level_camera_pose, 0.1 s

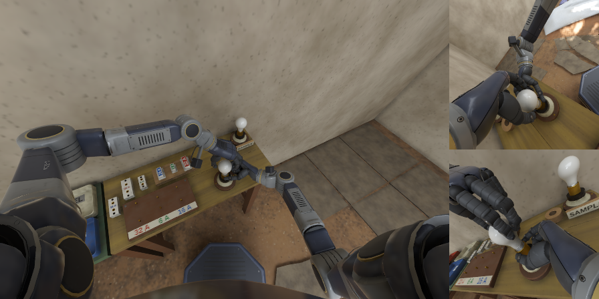R 5 668 333, -92 30 -24, -25 0 97, 14, tips 17 27 124, 18 67 125, 6 45 63, -10 43 56, -22 41 50. L 3 593 331, -1 100 0, -100 -1 -2, 61, tips 15 -8 124, 23 -85 125, 6 -84 125, -10 -40 63, -21 -39 59. Base. Head 0 55. Camera 737, 0 82 57, 100 0 0
R501667333408530476475500597014t500500500i500500500m500500500r500500500l500500500 L501648333499600500400499498061t500500500i500500500m500500500r500500500l500500500 B500500500 E500500

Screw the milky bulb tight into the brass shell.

R502669333408531476475501597000t498538483i505462481 L501649333499600499405499468061r500500502 E501500
